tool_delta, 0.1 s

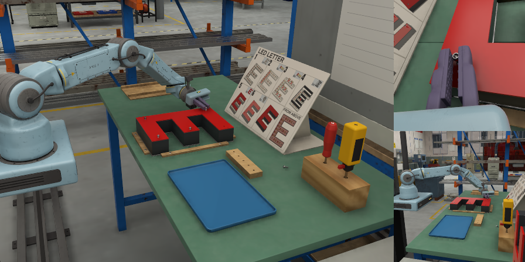R 32 552 1404, 61 20 -77, -79 5 -62, 8. Base. Camera 622, 0 42 91, 100 -1 0

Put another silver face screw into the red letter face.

R499500500500500500498 B500500500
